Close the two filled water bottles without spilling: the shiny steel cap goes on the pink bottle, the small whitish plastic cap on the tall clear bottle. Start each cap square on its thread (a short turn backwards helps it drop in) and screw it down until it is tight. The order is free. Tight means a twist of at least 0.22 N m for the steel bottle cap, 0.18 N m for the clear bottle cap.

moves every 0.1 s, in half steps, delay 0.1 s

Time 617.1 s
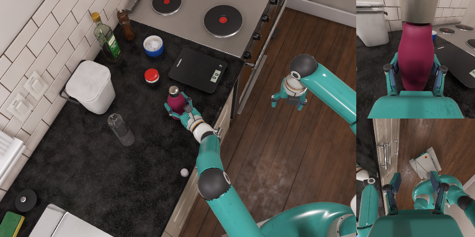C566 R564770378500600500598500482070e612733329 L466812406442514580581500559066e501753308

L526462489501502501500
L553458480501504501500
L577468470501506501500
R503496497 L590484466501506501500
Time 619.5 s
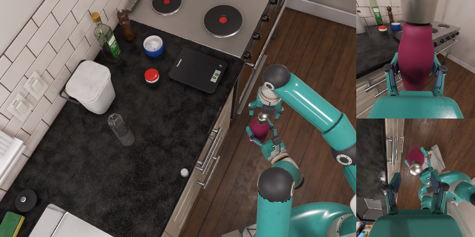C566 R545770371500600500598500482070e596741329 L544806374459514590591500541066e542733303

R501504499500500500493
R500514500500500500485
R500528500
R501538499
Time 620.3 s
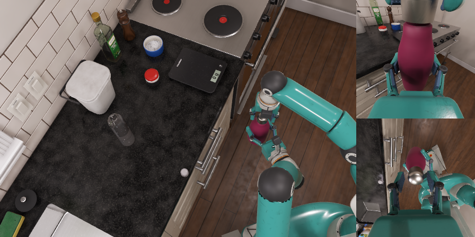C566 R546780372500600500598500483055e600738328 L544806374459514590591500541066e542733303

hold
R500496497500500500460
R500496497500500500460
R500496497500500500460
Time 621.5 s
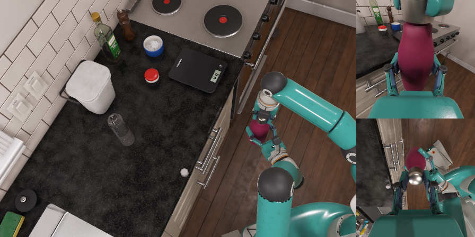C566 R545780372500600500590500457037e601737328 L544806374459515590591500541066e542733303

R501498499500602500500
R500498497500602500500
R500498497500602500500
R501498499500602500500
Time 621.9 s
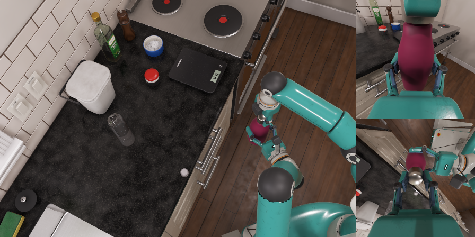C566 R546780372500600500537500407037e601737328 L544806374459514590591500541066e542733303

R501498499500604500500
R501498499500604500500
R500498497500602500500
R500498497501602501500
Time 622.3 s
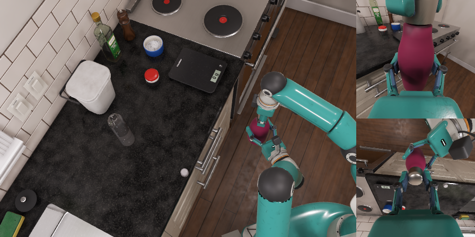C566 R546780372500600500462500407037e601737328 L544806374459514590591500541066e542733303

R500498497501604501500
R501498499499604501500
R500498500499602501500
R500498500500602500500
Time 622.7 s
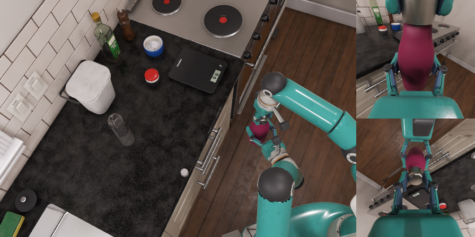C566 R546780372500600500408500460037e601737328 L544806374459514590591500541066e542733303

R500498497500604500500
R500498497501604501500
R500498497501602501500
R501498499500602500500
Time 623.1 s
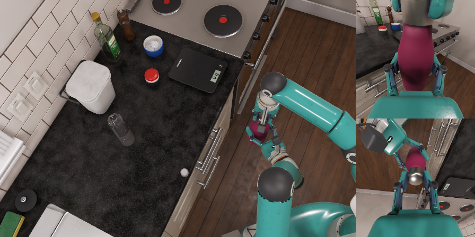C566 R546781372500600500406500535037e601737328 L544806374459514590591500541066e542733303

R501498499500604500500
R501498499501604501500
R501498499501602501500
R500498497500598500500
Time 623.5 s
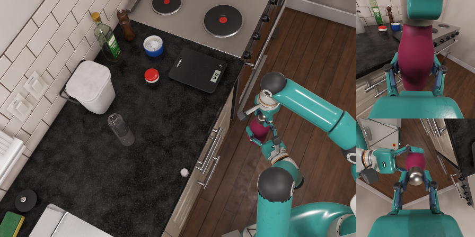C566 R546781372500600500456500590037e601737328 L544806374459514590591500541066e542733303

R499498499500582500500
R499498499501562501500
R501496499501536501500
hold
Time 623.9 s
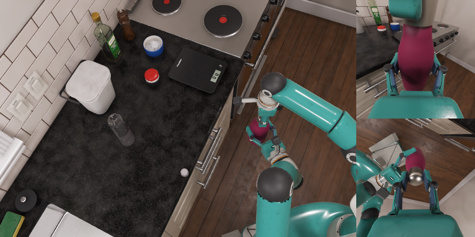C566 R545781372500600500507500600037e601737328 L545806374461514591592500539066e541733302

L499494499500494500500
hold
R501498499
R501498499500504500524 L500496497500494500500
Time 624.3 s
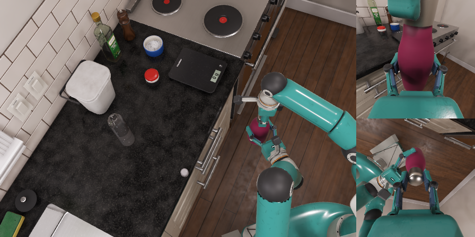C566 R545781372500600500509500600037e601737328 L545806374461514591592500540066e541733302

hold
hold
hold
hold
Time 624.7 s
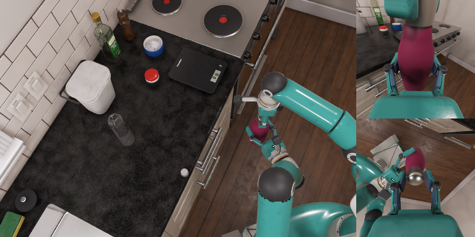C566 R546781372500600500510500600053e601737328 L544806374458514590591500542066e542733303

hold
R500494497 L500494497500502500500
R500484497
R500472497500498500500
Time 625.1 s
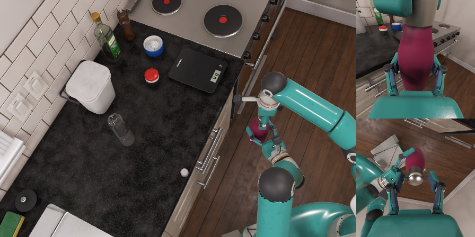C566 R546780372500600500511500599061e601737328 L544806374459514590591500542066e542733303

R504456499500488500500
R509448497500472500500 L499496499
R510460499500440500500 L490496504
R511480500501414499500 L474496508
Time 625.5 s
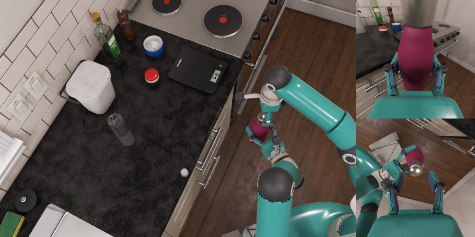C566 R547772372499600500495500600061e599739328 L544806374459514590591500541066e542733302

R513490502501402499500 L450494518500496500500
R514492500500400500500 L429494524500494500500
R517494500499400499500 L413494531500494500500
R517494500501400499500 L403496535500494500500
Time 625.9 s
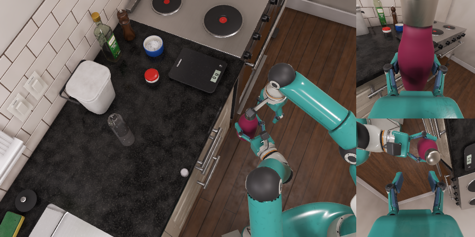C566 R549770372499600500430500571061e600738328 L532806379456515589590500544066e534734303

R516492502501400499500 L400496535500492500500
R516492502500398500500 L400494535500492500500
R517494500500398500500 L400494535500492500500
R516494499500400500500 L400494535500492500500
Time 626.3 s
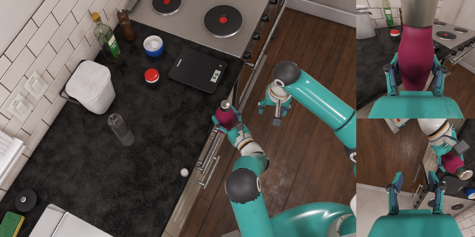C566 R553769373500600500400500504061e603736328 L510806388451515586587500549066e521737303

R516492499501400499500 L402494534501492501500
R516492499501400499500 L400494535501492501500
R517492500500400500500 L402494537500494500500
R516494502499400499500 L403494535500494500500
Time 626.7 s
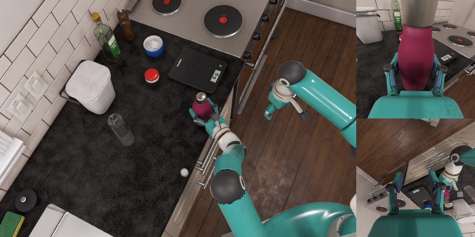C566 R556768373500600501424500435061e606734327 L489806397446514583584500554066e511742303

R516492502501400499500 L408494531500492500500
R517494500501398499500 L416496528501492499500
R518492499500398500500 L440506522
R516492499500400500500 L464516512500498500500
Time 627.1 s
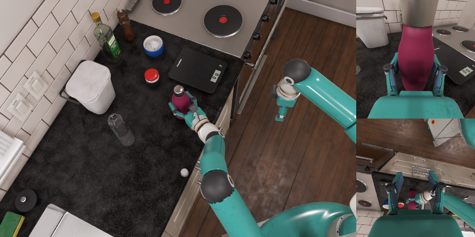C566 R559768374500600501490501401061e609733327 L469807405442514580581500559066e504748305

R516492499500400500500 L484524504
R516494499501400499500 L497522500500500500522
R517494500501400499500
R517492500500400500500 L501498499
